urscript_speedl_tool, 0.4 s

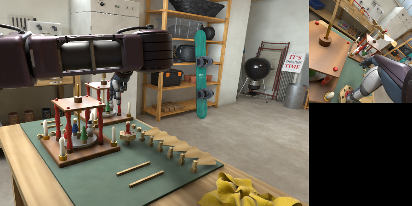R -133 223 839, -2 100 0, -37 0 93, 77, tips 13 -5 104, 20 84 106, 5 84 105, -8 33 55, -18 33 50. Base. Camera 422, 1 26 96, 100 -6 0

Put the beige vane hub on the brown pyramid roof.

speedl(in_tool([-0.095, -0.015, 0.173, 0.02, -0.02, -0.58]), a=5)
rq_move(14)
set_thumb([0.000, 0.000, 0.000])
set_index([0.000, 0.000, 0.000])
set_middle([0.000, 0.000, 0.000])
set_ring([0.000, 0.000, 0.000])
set_little([0.000, 0.000, 0.000])
set_base([0.000, 0.000, 0.000])
